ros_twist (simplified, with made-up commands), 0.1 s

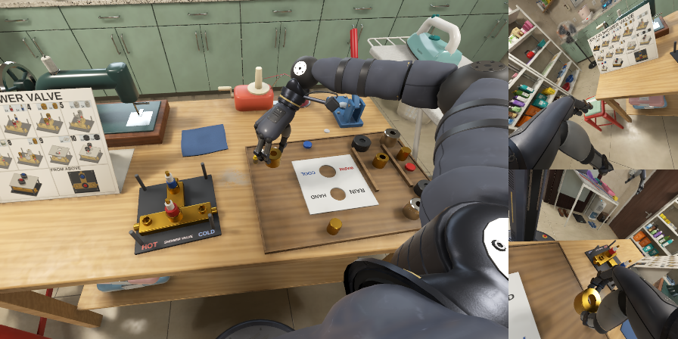R 483 -311 119, 0 0 -100, -17 99 0, 38, tips 16 19 124, 24 72 126, 6 72 125, -10 42 56, -22 41 51. L 291 466 314, 0 0 -100, -98 -18 0, 96, tips 15 12 123, 21 -106 124, 4 -106 125, -13 -107 122, -28 -104 102. Base. Head -30 50. Camera 117 -39 593, 56 -32 -77, -50 -87 0

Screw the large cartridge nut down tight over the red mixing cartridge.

right_twist: {linear: {x: 0.005, y: 0.242, z: 0.042}, angular: {x: 0.07, y: -0.02, z: 0.34}}
right_gripper: {position: 0.023}
right_thumb: {thumb_x: 0.000, thumb_y: 0.000, thumb_z: 0.000}
right_index: {index_x: 0.000, index_y: 0.000, index_z: 0.000}
right_middle: {middle_x: 0.000, middle_y: 0.000, middle_z: 0.000}
right_ring: {ring_x: 0.000, ring_y: 0.000, ring_z: 0.000}
right_little: {little_x: 0.000, little_y: 0.000, little_z: 0.000}
left_twist: {linear: {x: 0.000, y: 0.000, z: 0.000}, angular: {x: 0.00, y: 0.00, z: 0.00}}
left_gripper: {position: 0.096}
left_thumb: {thumb_x: 0.000, thumb_y: 0.000, thumb_z: 0.000}
left_index: {index_x: 0.000, index_y: 0.000, index_z: 0.000}
left_middle: {middle_x: 0.000, middle_y: 0.000, middle_z: 0.000}
left_ring: {ring_x: 0.000, ring_y: 0.000, ring_z: 0.000}
left_little: {little_x: 0.000, little_y: 0.000, little_z: 0.000}
cmd_vel: {linear: {x: 0.000, y: 0.000}, angular: {z: 0.00}}
head: {pan: 0.00, tilt: 0.00}
